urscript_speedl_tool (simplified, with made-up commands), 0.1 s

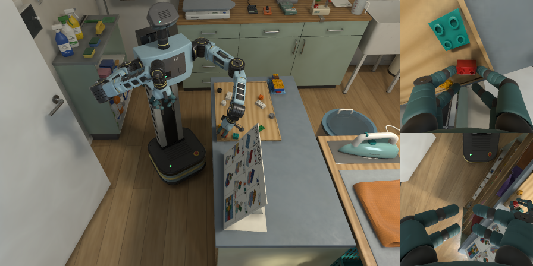R -202 892 972, 0 100 0, 86 0 50, 19, tips 19 -18 109, 19 17 109, -19 17 109, -19 -17 109. L 99 1146 1027, -29 94 18, -51 0 -86, 32, tips 19 25 131, 19 -24 131, -19 -18 131, -19 18 131. Base. Camera 2037, -2 75 67, 100 3 0

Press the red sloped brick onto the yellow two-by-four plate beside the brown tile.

right: speedl(in_tool([0.000, 0.000, 0.000, 0.00, 0.00, 0.00]), a=5)
right: rq_move(212)
right: set_thumb([0.000, 0.000, 0.000])
right: set_index([0.000, 0.000, 0.000])
right: set_middle([0.000, 0.000, 0.000])
right: set_ring([0.000, 0.000, 0.000])
left: speedl(in_tool([0.000, 0.000, 0.000, 0.00, 0.00, 0.00]), a=5)
left: rq_move(230)
left: set_thumb([0.000, -0.090, -0.046])
left: set_index([0.000, 0.133, -0.082])
left: set_middle([0.000, 0.129, -0.080])
left: set_ring([0.000, -0.122, -0.086])
set_base([0.000, 0.000, 0.00])
